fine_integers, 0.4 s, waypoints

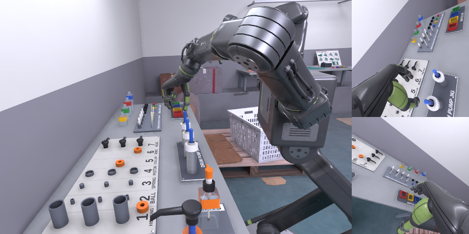R 328 -344 334, 0 0 -100, 100 0 0, 96, tips 15 -12 123, 21 106 124, 4 106 125, -13 107 122, -28 104 102. L 427 97 206, 0 0 -100, -89 45 0, 52, tips 15 -13 124, 24 -80 125, 7 -80 125, -10 -40 66, -21 -39 59. Base. Camera 281 833 413, 20 -93 -31, -98 -19 -4
32784,-34373,33432,-22196,-22201,-12,9600,1495,-1202,12307,2112,10563,12425,395,10632,12533,-1255,10667,12163,-2815,10435,10223,42721,9651,20633,16421,-26725,10,5151,1505,-1337,12407,2390,-7996,12512,656,-7979,12476,-956,-4006,6560,-2150,-3893,5917,0,0,0

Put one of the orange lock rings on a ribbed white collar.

32763,-34361,33440,-22203,-22205,3,9600,1492,-1200,12307,2113,10562,12425,393,10631,12533,-1256,10666,12164,-2816,10434,10224,45081,25260,15551,9705,-29814,-39,5170,1514,-1258,12412,2388,-8015,12513,652,-7986,12472,-958,-4023,6540,-2105,-3924,5930,-3,-2,-1
